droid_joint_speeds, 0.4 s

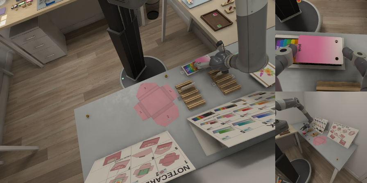R joints 1 78 -14 68 2 94 -111, 541 -1 853, -56 37 -74, 56 83 -1, 87, tips 0 -59 176, 30 109 169, 0 52 178, -30 109 168. Torso joints 925. Base. Camera 562 -574 1516, -35 26 -90, 81 57 -16

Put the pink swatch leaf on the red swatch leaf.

[0.00, 0.01, 0.00, -0.01, 0.00, 0.00, 0.00, 0.53, 0.000, 0.000, 0.000, 0.000, 0.000, 0.000, 0.000, 0.000, 0.000, 0.000, 0.000, 0.000, 0.000, 0.000, 0.000, 0.000]
